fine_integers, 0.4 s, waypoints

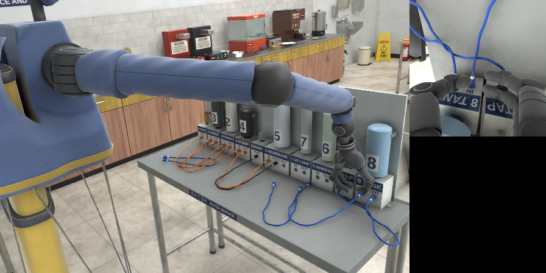R 878 -662 68, 16 -12 -98, -10 98 -14, 23, tips 0 -24 159, 15 22 160, -15 21 160. Camera -226 -1322 788, 52 77 -36, 81 -59 -8
87772,-66208,6798,-1645,29742,-2011,2279,0,-2404,15940,1517,2154,16032,-1517,2097,16025

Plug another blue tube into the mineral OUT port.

82689,-51824,7653,-6374,30252,-344,2230,0,-2386,15855,1517,2132,16013,-1517,2174,16056
